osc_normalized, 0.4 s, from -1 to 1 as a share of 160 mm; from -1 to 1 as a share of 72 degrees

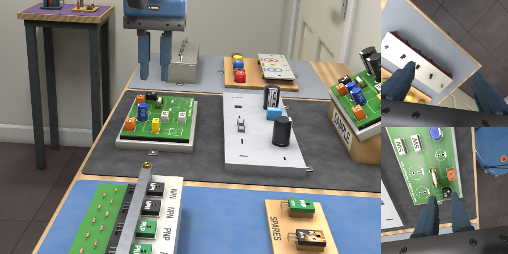R 441 -147 67, 0 0 -100, -86 50 0, 23. L 561 119 130, 0 0 -100, 0 100 0, 94. Base. Camera 120 -878 298, 44 82 -38, 89 -46 4

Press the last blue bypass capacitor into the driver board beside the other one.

[0.486, -0.136, 0.061, 0.000, 0.000, 0.000, 0.41, 0.000, 0.000, 0.000, 0.000, 0.000, 0.000, -1.00, 0.000, 0.000, 0.000]
